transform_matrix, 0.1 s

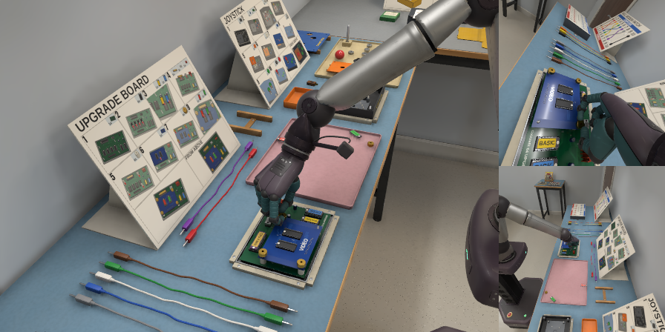R 525 143 31, 0 -1 -100, 42 91 -1, 0, tips 10 37 106, 27 56 108, 7 45 69, -10 41 63, -21 41 56. Base. Camera 275 859 693, 33 -75 -57, -92 -39 -3
matrix: -0.907 0.421 -0.003 0.525 0.421 0.907 -0.008 0.143 0.000 -0.009 -1.000 0.031; gripper: 0.000; thumb: 0.010 0.037 0.106; index: 0.027 0.056 0.108; middle: 0.007 0.045 0.069; ring: -0.010 0.041 0.063; little: -0.021 0.041 0.056
base: 0.000 0.000 0.000

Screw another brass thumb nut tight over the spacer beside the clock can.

matrix: -0.908 0.419 -0.005 0.523 0.419 0.908 -0.008 0.143 0.001 -0.009 -1.000 0.030; gripper: 0.003; thumb: 0.008 0.034 0.106; index: 0.029 0.060 0.108; little: -0.022 0.041 0.056
